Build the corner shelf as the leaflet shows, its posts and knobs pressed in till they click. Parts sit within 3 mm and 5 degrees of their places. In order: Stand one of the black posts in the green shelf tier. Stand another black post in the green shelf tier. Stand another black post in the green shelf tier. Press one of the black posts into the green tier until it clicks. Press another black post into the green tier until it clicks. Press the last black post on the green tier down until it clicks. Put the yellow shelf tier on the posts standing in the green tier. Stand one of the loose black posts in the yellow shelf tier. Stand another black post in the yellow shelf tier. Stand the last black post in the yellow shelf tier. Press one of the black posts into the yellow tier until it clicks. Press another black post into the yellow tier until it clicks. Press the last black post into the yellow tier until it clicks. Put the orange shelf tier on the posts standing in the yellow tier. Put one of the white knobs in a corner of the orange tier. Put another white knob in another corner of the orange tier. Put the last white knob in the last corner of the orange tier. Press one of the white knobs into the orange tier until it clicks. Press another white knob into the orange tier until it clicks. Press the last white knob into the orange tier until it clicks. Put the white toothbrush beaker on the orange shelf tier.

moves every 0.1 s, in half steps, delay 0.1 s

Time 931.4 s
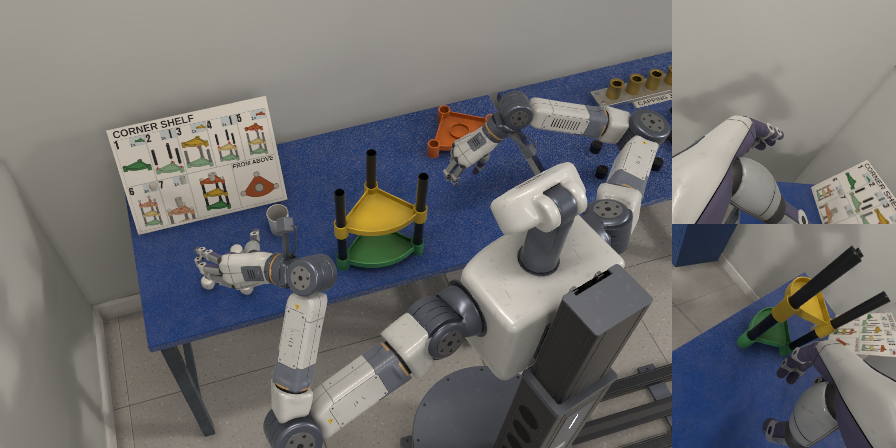C554 R573859549491599511410497456050t515515624i523579626m506580625r490540566l479539560e676829549 L438792452462545581591503541096t515512623i521394624m504394625r487393622l472396602e469836371

R542510614507502504500
R544510619508500505500
R547514621508500505500
R548516619508502505500
R549520618508502505500e496504502
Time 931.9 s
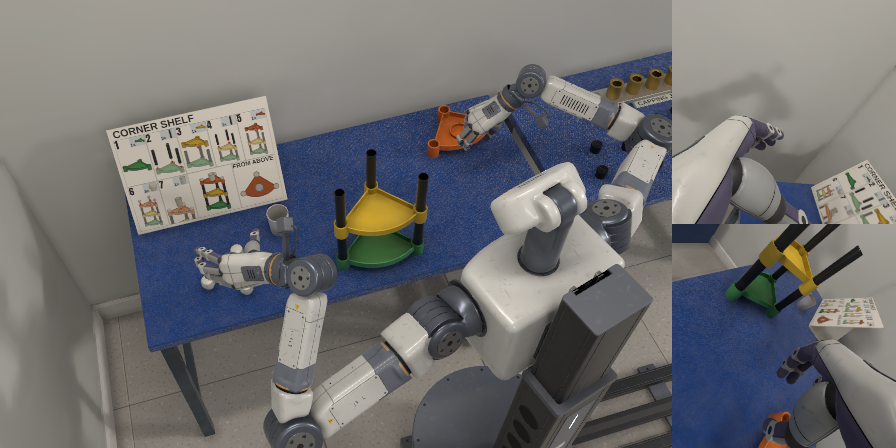C554 R584862580486597517410495457050t515515624i523579626m506580625r490540566l479539560e681830546 L438792452462545581591503541096t515512623i521394624m504394625r487393622l472396602e469836371

R547524614508502505500e489504507
R547526614508502505500e478508512
R546532611508502505500e468514518
R545536606508502505500e465512518
R542542595507502504500
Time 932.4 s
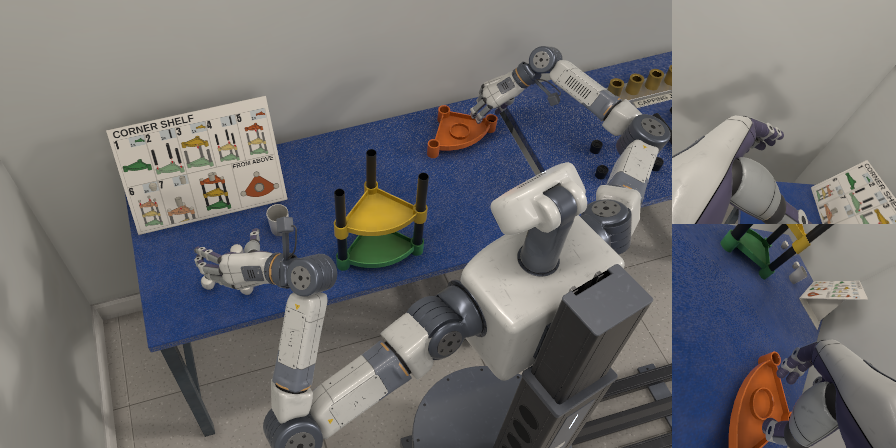C554 R597869610481595524409492458050t515515624i523579626m506580625r490540566l479539560e677833548 L438792452462545581591503541096t515512623i521394624m504394625r487393622l472396602e469836371

R537546577507502504500
R530550558505500503500
R517540537
R507526516
R502514504
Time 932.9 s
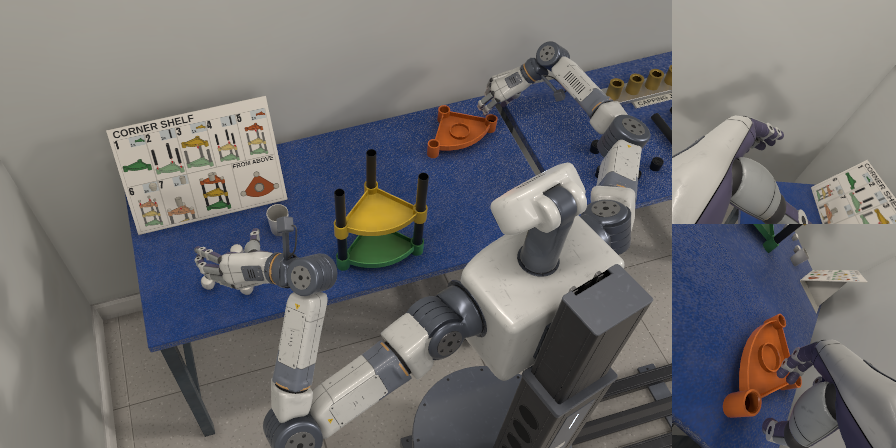C554 R604880626478594527410491458050t515515624i523579626m506580625r490540566l479539560e667837552 L438792452462545581591503541096t515512623i521394624m504394625r487393622l472396602e469836371

hold
hold
hold
R500514500
R500528500
R500544500
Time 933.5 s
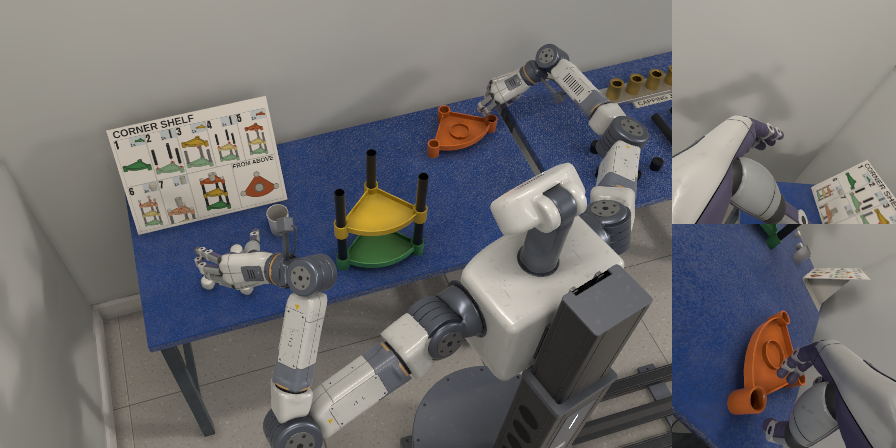C554 R604883626478594527410491458050t515515624i523579626m506580625r490540566l479539560e667838552 L438792452462545581591503541096t515512623i521394624m504394625r487393622l472396602e469836371

R500550500t500506500i500495499m500495500
R500542500
R500524500i500495500m500495500
R500510500t500504500i500496500m500495500
R500502500i500496500m500495500
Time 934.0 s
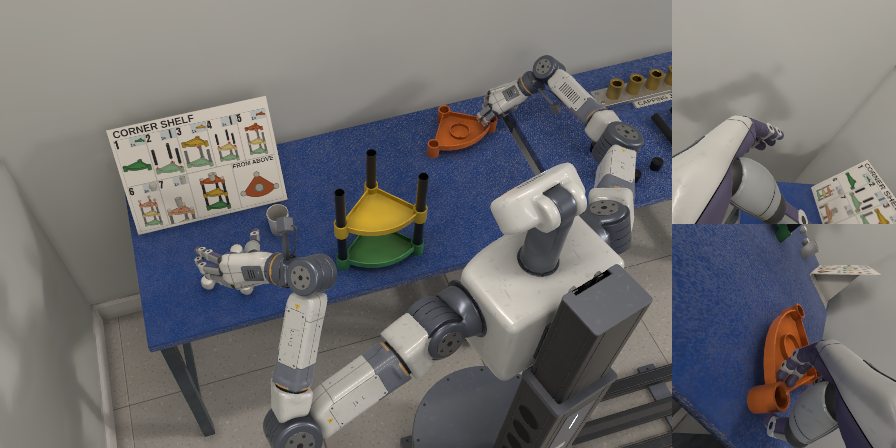C554 R604892626478594527410491458039t515520624i523574625m506574625r490540566l479539560e665842552 L438792452462545581591503541096t515512623i521394624m504394625r487393622l472396602e469836371

Rt500503500i500495500m500495500
Rt500503500m500495500
Rt500503500i500496500m500495500
Ri500498499m500498499
Rt501514496i499494498m500494497r500500498l500500498
R500498500t502525492i499489497m500489495r500500497l501500497
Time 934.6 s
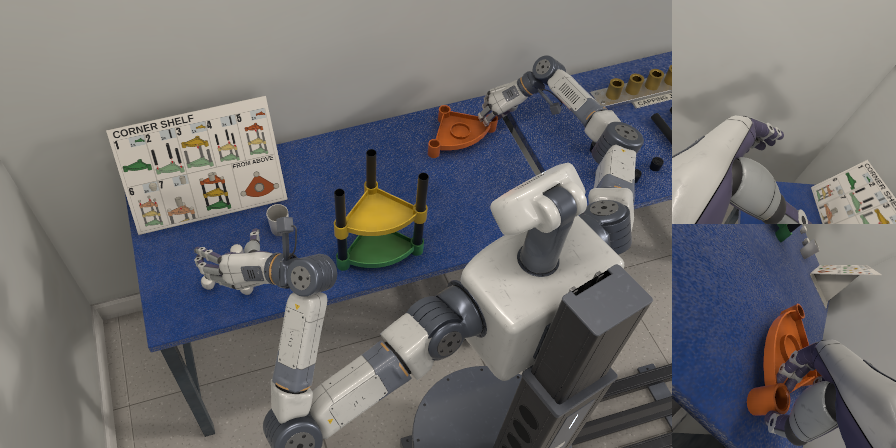C554 R604892626478594527410491458030t515523624i523568625m506568625r490540566l479539560e665842552 L438792452462545581591503541096t515512623i521394624m504394625r487393622l472396602e469836371

R500490500t502527491i499488497m500488495r500500497
R500478500t503526492i499486497m499486495r500500497l501501497
R499460494i498486496r500500497
R496442483r500500497l500500498e528476494
R490424463502502501500r500500497l500500498e549468486
